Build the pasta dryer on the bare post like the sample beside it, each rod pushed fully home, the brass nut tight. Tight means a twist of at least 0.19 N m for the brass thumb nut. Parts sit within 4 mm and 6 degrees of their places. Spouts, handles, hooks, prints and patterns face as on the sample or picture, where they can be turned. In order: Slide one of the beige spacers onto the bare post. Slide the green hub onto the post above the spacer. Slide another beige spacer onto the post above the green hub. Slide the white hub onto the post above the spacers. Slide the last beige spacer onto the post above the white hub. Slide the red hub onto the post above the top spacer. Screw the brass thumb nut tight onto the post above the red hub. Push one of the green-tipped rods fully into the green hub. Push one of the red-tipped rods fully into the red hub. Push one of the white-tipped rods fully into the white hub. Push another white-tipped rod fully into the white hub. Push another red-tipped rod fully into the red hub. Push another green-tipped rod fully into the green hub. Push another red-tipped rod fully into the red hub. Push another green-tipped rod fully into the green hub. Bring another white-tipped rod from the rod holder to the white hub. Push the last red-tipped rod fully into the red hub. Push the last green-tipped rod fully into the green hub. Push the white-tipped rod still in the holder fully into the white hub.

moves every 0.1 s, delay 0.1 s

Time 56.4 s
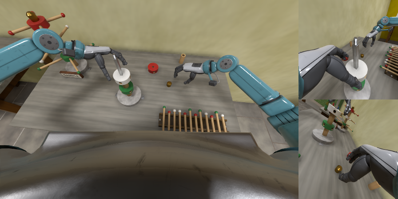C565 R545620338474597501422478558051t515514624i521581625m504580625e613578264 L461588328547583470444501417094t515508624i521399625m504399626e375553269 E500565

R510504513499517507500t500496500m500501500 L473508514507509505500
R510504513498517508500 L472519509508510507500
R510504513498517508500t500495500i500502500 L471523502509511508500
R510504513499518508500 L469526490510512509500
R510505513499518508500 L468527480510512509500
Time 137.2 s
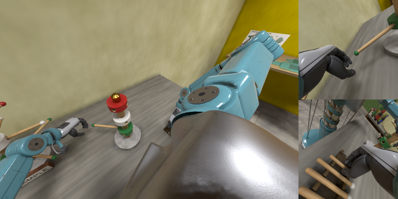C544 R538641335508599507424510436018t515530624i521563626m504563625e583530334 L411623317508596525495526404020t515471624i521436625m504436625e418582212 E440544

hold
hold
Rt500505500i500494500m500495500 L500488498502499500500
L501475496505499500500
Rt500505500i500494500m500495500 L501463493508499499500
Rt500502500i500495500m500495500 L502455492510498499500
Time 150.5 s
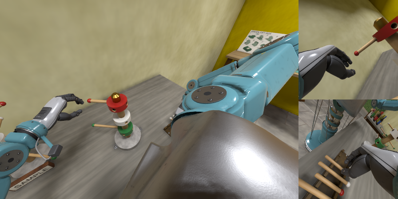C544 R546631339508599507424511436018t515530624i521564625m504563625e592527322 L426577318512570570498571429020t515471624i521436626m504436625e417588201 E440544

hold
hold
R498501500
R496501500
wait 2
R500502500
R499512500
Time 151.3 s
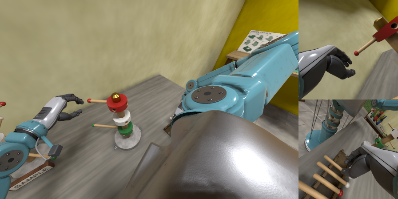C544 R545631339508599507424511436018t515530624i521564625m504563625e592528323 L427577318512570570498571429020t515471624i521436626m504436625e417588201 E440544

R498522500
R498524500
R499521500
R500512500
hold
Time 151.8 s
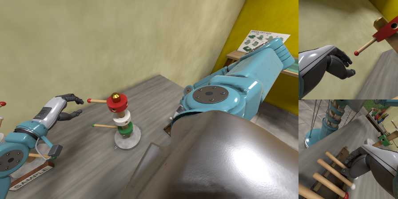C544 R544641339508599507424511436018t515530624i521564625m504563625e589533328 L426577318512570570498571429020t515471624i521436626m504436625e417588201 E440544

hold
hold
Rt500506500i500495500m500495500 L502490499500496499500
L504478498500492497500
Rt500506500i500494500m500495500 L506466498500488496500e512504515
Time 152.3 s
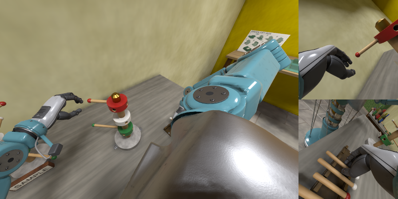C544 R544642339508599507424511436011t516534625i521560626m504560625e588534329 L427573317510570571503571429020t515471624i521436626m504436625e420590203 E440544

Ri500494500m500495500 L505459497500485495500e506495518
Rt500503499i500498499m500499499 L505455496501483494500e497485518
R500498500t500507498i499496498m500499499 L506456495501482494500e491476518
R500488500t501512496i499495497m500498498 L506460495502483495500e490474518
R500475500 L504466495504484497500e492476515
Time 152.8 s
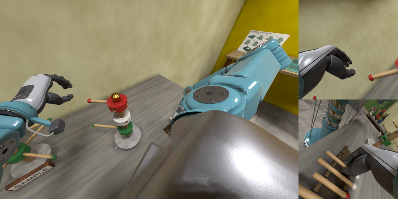C544 R544641339508599507424511436009t515535625i521558625m504559625e588534328 L429552315496569572528570435020t515471624i521436626m504436625e419584210 E440544

R500463500i500493498m500496499 L502476494506485500500e494482510
R500454500500500501500 L501485493507487503500e496488505
R499449499 L500494492508488505500e497497499
R499447498500499502500 L498502492509489507500e501507495
R499446498500498502500 L496511492510490509500
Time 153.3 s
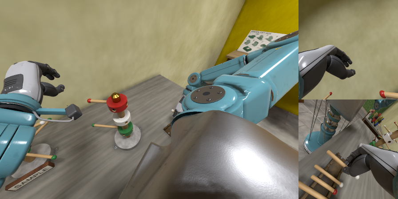C544 R544618339507599507424510436008t515536624i521558626m504559626e594523318 L429543312475559577540579453020t515471624i521436626m504436625e416576214 E440544

R499446498500497503500 L496517491511492511500
R498446497501496504500 L496522489511493511500
R498446497501496505500 L496526487510493511500
R497446496501495506500e507499476 L498531484509493511500e510527473
R497446496501494507500e511515479 L500537481508494510500e510525469
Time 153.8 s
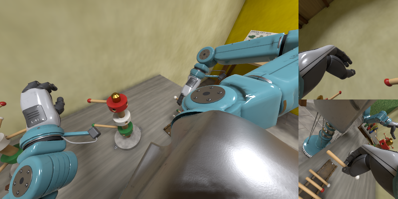C544 R543589338500600510428507431008t515536624i521558626m504559626e598514302 L426553306454537581529592475020t515471624i521436626m504436625e421589205 E440544

R497446495502493508500e513529485 L502541476506495508500e511524466
R497446494502492509500e511536494 L504543473504496506500e516525463
R495447492502490511500e508538505 L505543472502497504500e517522463
R494448491503489512500e503538515 L506543472501497502500e513515464
R492450488503487512500e499527521 L507543471500498501500e509510466
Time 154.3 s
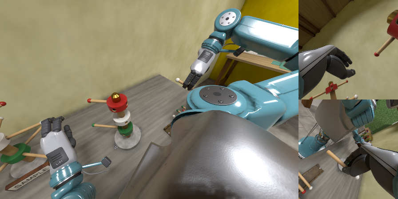C544 R541560334482598513438499421008t515536624i521558626m504559626e603527296 L428575292445524580520597484020t515471624i521436626m504436625e428602187 E440544

R488452485502486511500e495510521 L507543471499499500500e508507467
R484458480502484509500e494497520 L506541473498499500500e508505471
R480464476502484506500 L505538476e508503475
R477473474501484504500 L504530482499499500500e506502483
R476481474500484502500e480514547 L503522489
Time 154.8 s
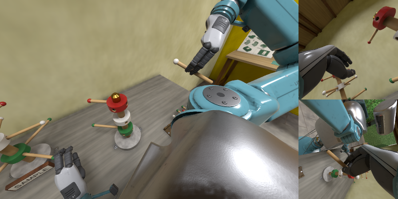C544 R532537324465593511462496408008t515536624i521558626m504559626e601532306 L431597278443525578519597483020t515471624i521436626m504436625e433606170 E440544

R483488481500489501500e478524549 L501513495
R492495493e486513526
hold
hold
L500500500
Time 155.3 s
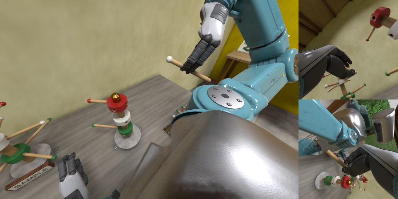C544 R527533317463593507474496404008t515536624i521558626m504559626e594537321 L432601276443525578520597483020t515471624i521436626m504436625e434606168 E440544

hold
R498500498500498500500e496502506
R493499491500495499500m501495498e484509523
R487498486500493498500e472516538
R484498484500492498500e464514542
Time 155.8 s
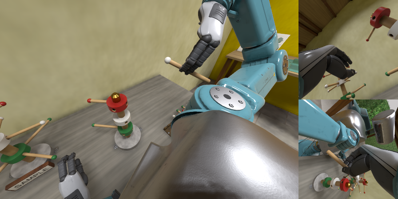C544 R525533315463593505478496402008t516536624i521558626m504558626e591539325 L432601276443525578520597483020t515471624i521436626m504436625e434606168 E440544

R484498483500492497500e460508540
R479500478501490496500e460497534 Le499501500
R470504472502487495500
R464510471502485494500
R461516474501484494500
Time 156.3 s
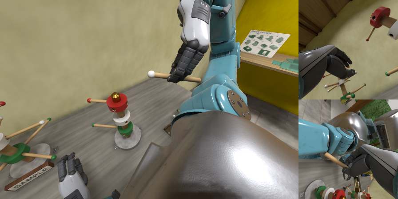C544 R513533302471596501498500400008t514535624i521556625m505559626e570538345 L432601276442525578520597483020t515471624i521436626m504436625e434606167 E440544

R459521479501485495500e456477516
R457525483502485495500e453480515
R457529487502486496500e449485511
R456533492502487496500e450492509
R456535496503489497500
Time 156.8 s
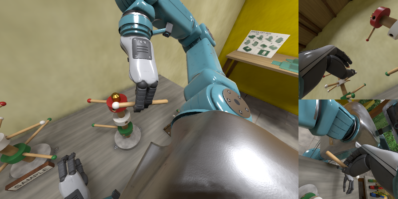C544 R491547292482598498525503403008t515535625i521557625m505558626e545527354 L432601276442525578520597483020t515471624i521436626m504436625e434606168 E440544

R458536498503489498500
R459537501503490498500 L500500500
R459538504503491498500
R460539505503491498500
R461539505503491498500t502512496i499495498e459512492
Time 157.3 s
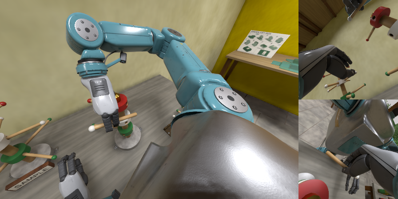C544 R469567292488599501544506410008t515535625i521557625m505558626e518529354 L432602276442525578520597483020t515471624i521436626m504436625e434606168 E440544

R461539506503491498500e461512490
R461539507503491498500e461514487
R463539507503491498500e463515485
R465538507503491498500
R473532508503493498500
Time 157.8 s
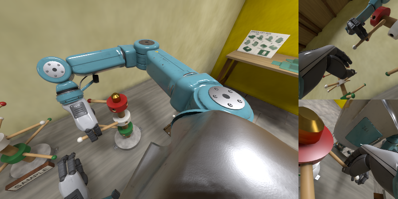C544 R449587295493600505559508419007t516536624i521558625m505558626e496536348 L432602276442525578520597483020t515471624i521436626m504436625e434606168 E440544

R482524509502495499500
R491514507501497500500
hold
hold
hold
hold
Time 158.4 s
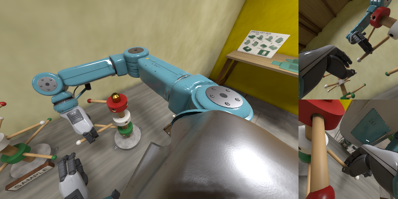C544 R442596297495600507564509424007t516536624i521558625m505558626e488541343 L432602276443525578520597483020t515471624i521436626m504436625e434606168 E440544

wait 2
R501500501500499501500
R502499503499497501500
R503499503499496501500
R504499503499497501500 L499500502
R505500504499498501500 L495503511
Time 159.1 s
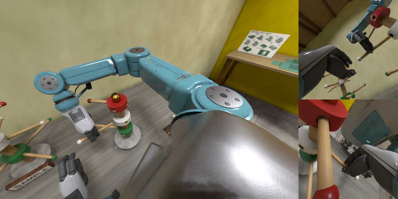C544 R443596298493600506567509426007t516536624i521558625m505558626e489541344 L432602276443525578520597483020t515471624i521436626m504436625e434606168 E440544

R505500505 L491506521
Rt500510497i500493498 L490507524499500500500
R501500501 L492505522
L497503515
L504501509
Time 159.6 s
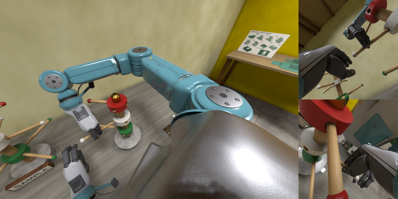C544 R445595300492600505568509427008t516535624i521558626m505558626e491542345 L428604285442526578520596482020t515471624i521436626m504436625e434607176 E440544

L506500505
L506500504
L505500503
R500500500 L506500503
R501500501 L507499504
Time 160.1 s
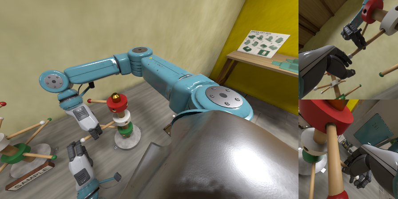C544 R445596300492600505568509427008t516535624i521558626m505558626e491542345 L430604288442526577520596483020t515471624i521436626m504436625e436608179 E440544

L509499506
R501500501
hold
L507500504
hold
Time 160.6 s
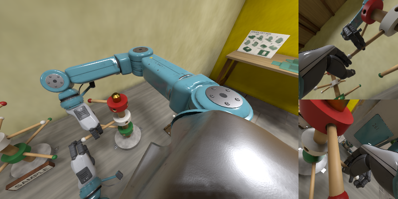C544 R445595301492600505568509427008t516535624i521558626m505558625e492542346 L431604289442526577521596483020t515471624i519436625m504436625e437608180 E440544

Li502500500
hold
Rt500508498i500495498m500497498 Li503500500
Rt500503499i500498499m500499499
Rt500499500i500501500m500501500 L507499504i503501500
Rt500499500i500501500m500501500 Li503501500
Rt500498500i500502500m500502500 Li503501500
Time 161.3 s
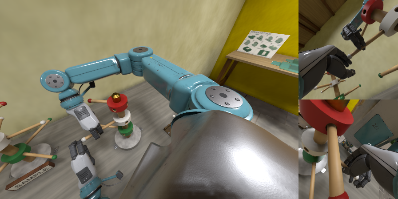C544 R445595301492600505568509427010t517534624i521559626m505559625e492542346 L431604290442526577521596484020t515471624i520436625m504436625e437608181 E440544

Rt500498500i500502500m500503500 Li504500500
Rt499494500i500506500m500506500
Rt499494500i500506500m500506500 Li503500500
hold
hold
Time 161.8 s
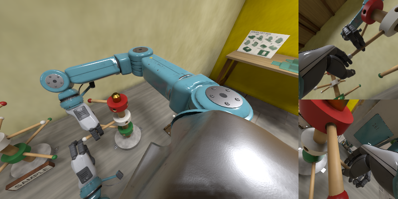C544 R445595300492600505568509427022t516528625i521565626m505565625e492542346 L431604290442526577521596484019t515471624i522436625m504436625e437608181 E440544

hold
Li502499500
hold
R502500502 L508500504i501499500
R503499502 L509500505
R504493502 L513500508i501499501
R504486502 L517499511
R505484502e503489502 L519499513
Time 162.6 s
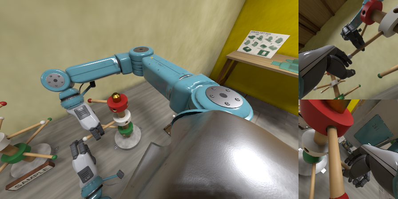C544 R446594301492600505568509427024t516527624i521567626m505566625e492541346 L432604290442526577521596484020t515471624i521436625m504436625e438609182 E440544

R505486502 L518500512
R503492502 L514500509
hold
L511499507
hold
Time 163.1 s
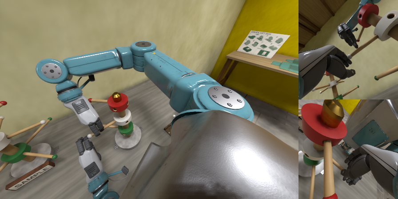C544 R447588301492600505568509427025t516527624i521567626m505566625e494537347 L436604293442526577521596484020t515471624i520435626m504436625e441610185 E440544

Li504501499
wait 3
R503500502 Li504501500
R504500503
Li505501501
hold
hold
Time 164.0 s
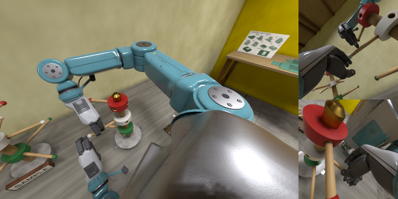C544 R448588302492600505568509427025t516527624i521567626m505566625e495537347 L435604293442526577522596485020t515471624i521436626m504436625e441610185 E440544

Li504501500
R503498502t500503500i500497500m500497500 L510500505
R508487500499504501500t500509498i499494498m500497499 L500501498e492496495
R513474498498508502500t500503500i500497500m500498500 L490500490
R517462495497512503500t500509498i500494499m500497499 L488497484
R520455493497514503500t501516495i500490497m500495498 L487494481498500499500i499500500
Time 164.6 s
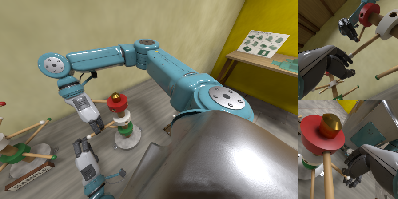C544 R450583301491600504563509423015t516533624i521562625m505564625e497535348 L433604290443526578521596483020t515471624i525436626m504436625e437608181 E440544

R524455494497514502500t500497500i500502500m499500500e531482509 L481484485496502495500i497499500
R528460498497514501500t499492502e534483508 L475474492494504492500i497499500
R534469504497512499500t499489503i500507502e539490509 L470468497492506489500i498500500
R539479509498510498500m500501501e544497508 L467465500491507487500i499500500e481487493
R544490514498509496500e548504506 L467462500490507487500e461468495
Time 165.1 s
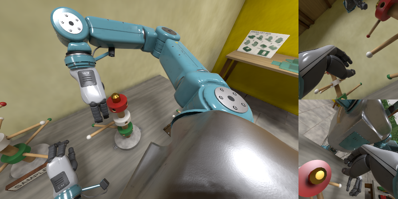C544 R464562299488599502542506409016t515532624i521563625m504563625e515528354 L422595284451539578530592473020t515471624i522436626m504436625e427602171 E440544

R547498518499507495500 L469461498490507487500e451452498
R543507521500506495500 L470461495489506487500e456447495
R537513522500506495500 L474461491488505487500e464447492
R530520525500508495500 L476459486487504487500e468442489
R525526529501510496500 L478458482486504487500e474439485
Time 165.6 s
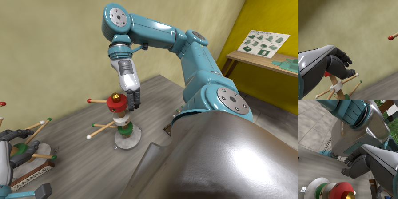C544 R487562309496600501529503404018t515531624i521563625m504563626e542532355 L406574282472563573545575453020t515471624i521436626m504436625e406579168 E440544

R519532533502512497500 L481458478486504488500e482439483
R513537535502514497500 L484457475486503489500
R507540536502515498500 L487457473485503489500
R502541536503515499500 L492458472485503489500
R498541535503515500500 L497459471485503489500
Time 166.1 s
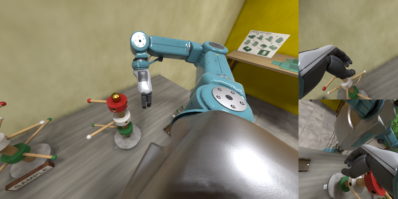C544 R496579327502600503506503400018t515531624i521563625m504563626e560540350 L397552269491583555555550433020t515471624i521436626m504436625e397548159 E440544

R496542535503515500500 L501460470485502489500
R495542535503516501500 L505461469485502489500
R495542534503516501500 L509463468486502490500
R495541533503515501500 L511465469486502491500
R494538530503513500500 L511468472487502491500
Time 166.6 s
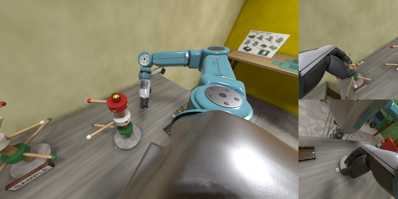C544 R495602346503600507477507403018t515531624i521563625m504563626e562542349 L399530251510595531559519422020t515471624i521436626m504436625e398530156 E440544

R495530524503511500500 L508475478490502493500
R497520517502508501500 L505483485493501495500
R498509508 L503492492
L501498498
hold
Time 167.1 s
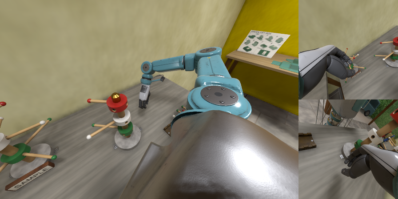C544 R493616357504600509460510409018t515531624i521563625m504563626e558544351 L403519240521597515558500419020t515471624i521436626m504436625e400521159 E440544

R500500500
hold
hold
R499500499
R498499498 L500500501
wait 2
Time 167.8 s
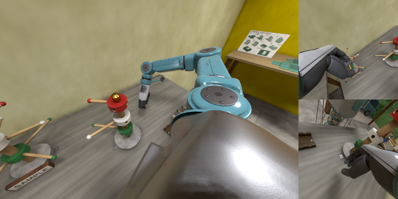C544 R492616357504599509460510409018t515531624i521563625m504563626e558544351 L403519241521597515558500419020t515471624i521436626m504436625e400521159 E440544

hold
B500499497
B500498487
B499497472
B498496458
B498495446
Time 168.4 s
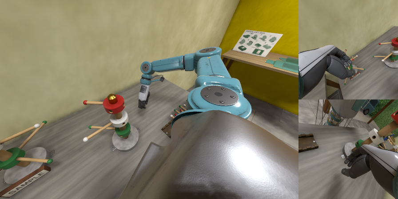C544 R492616357504599509460510409018t515531624i521563625m504563626e558544351 L403519241521597516558500419020t515471624i521436626m504436625e400521159 E440544

B498494438
B498493433
B498493431
L500500500 B498494433
B498494439
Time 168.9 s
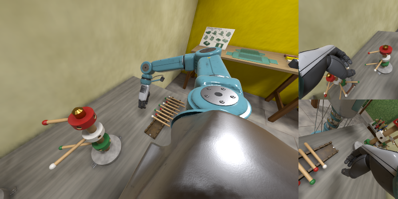C544 R492616357504599509460510409018t515531624i521563625m504563626e558544351 L403519241521597515558500419020t515471624i521436626m504436625e400521159 E440544

B498495448
B499496460
B499498474
L499500499500500500500 B500499489
hold
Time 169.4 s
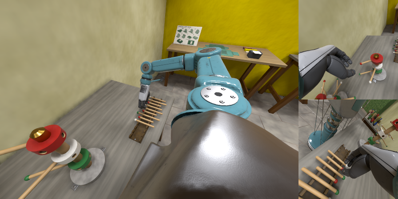C544 R492616357504600509460510409018t515531624i521563625m504563626e558544350 L403519241521597515558500419020t515471624i521436626m504436625e400521159 E440544

hold
hold
L501500500
hold
hold
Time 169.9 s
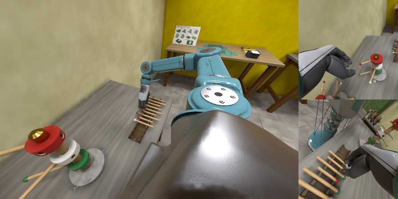C544 R492616357504599509460510409018t515531624i521563625m504563626e558544351 L403519241521597515558500419020t515471624i521436626m504436625e400521159 E440544

E501501
E517506
E544516
E571527
E584532
E575528
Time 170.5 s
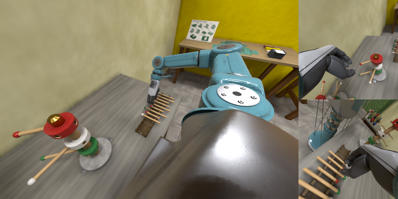C547 R512615357505599509447510416018t515531624i521563625m504563626e576542341 L406518256523597512545500411020t515471624i521436626m504436625e390520176 E449547

E548518
hold
hold
hold
hold
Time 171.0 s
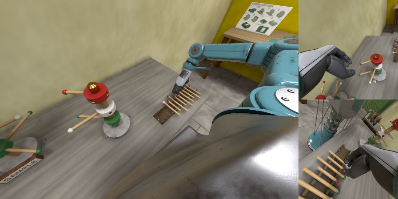C553 R544613351507599507427510432018t515531624i521563625m504563626e602540319 L416516280525597505520500402020t515471624i521436626m504436625e380518207 E464553

hold
hold
R494505493
R488510486
R483514479
R480517476
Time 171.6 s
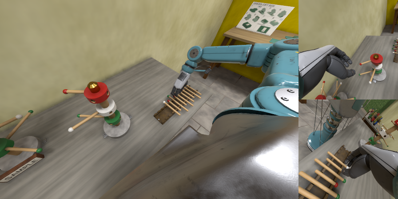C553 R541616347508599507427510433018t515531624i521563625m504563626e602541319 L416516281525597505520500402020t515471624i521436626m504436625e380518207 E464553

R481520479
R486521484
R493520490500500500500
R497517496
R499511499
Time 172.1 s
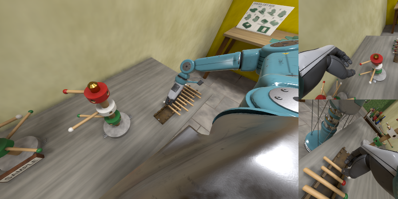C553 R534626338508599507427511433018t515531624i521563625m504563626e600543321 L416516281525597505520500402020t515471624i521436626m504436625e380518207 E464553

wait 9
R499500500
hold
hold
hold
R500512500
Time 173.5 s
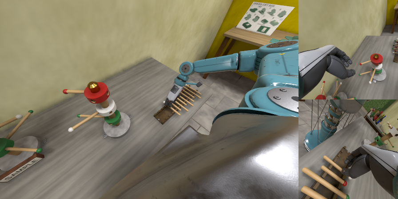C553 R534628338508599507427510433018t515531624i521563625m504563626e599544322 L416516281525597505520500402020t515471624i521436626m504436625e380518207 E464553

R500523500
R500525500
R500520500
R501511500
hold
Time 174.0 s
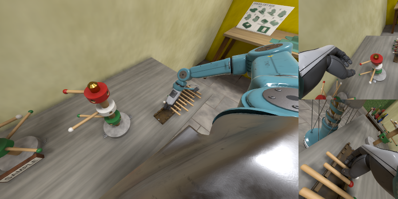C553 R534638338508599507427510433018t515531624i521563625m504563626e596547324 L416516281525597505520500402020t515471624i521436626m504436625e380518207 E464553

hold
R500500500t500503500i500498500m500497500 L499505504498497497500
Rt500505500i500496500m500494500 L497510507497495493500
Ri500496500 L496515511495492490500
Rt500504500i500495500m500494500 L495519513494490488500
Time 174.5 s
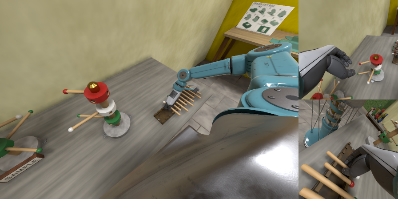C553 R534638338508599507427510433012t515534624i521561625m504560626e595547324 L416518283532595504525496403020t515471624i521436626m504436625e380519208 E464553

Rt500499500i500495500m500500499 L495521515494490487500
R500498501t500501500i500499500m500498499 L495521515494489486500
R500489501t501505499i500498499m500497499 L495521515494489486500
R499479501t501509498i500496498m501495499 L495521516493489486500
R491476501499500501500t501509497i500495498m501495498 L495521517493489487500
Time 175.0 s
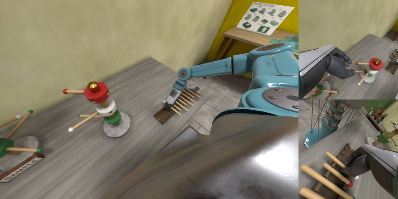C553 R534635338508599507427510433006t515536624i521557625m504557625e596547324 L414529290554584502540476412020t515471624i521436626m504436625e379525211 E464553

R481478502498499502500t500508497i499495498m500496498 L495522518493489487500
R467482504498499503500t499497501i500502501m500499500e484499513 L494523519493489487500
R456485506497499503500t499498502i500500501m500498501 L494523521493488488500
R449486506496499504500i500499501m500498501 L495522522493488488500
R448488506496499505500t500502501i500497501 L496523523493488488500
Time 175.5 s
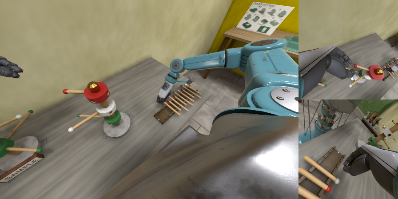C553 R515624340502600502428503431000t515540624i521555625m504552625e587546330 L412542302574567505549452428020t515471624i521436626m504436625e380533217 E464553

R448487505497500505500t500503500i500496500 L495523524493488488500
R451486504497500504500t500501499i500499499 L495522524493489489500
R471491502t501506498i500496498m500497499 L497514515496493493500
R491497501t501510497i500494498m500496499
Rt501509497i500495498
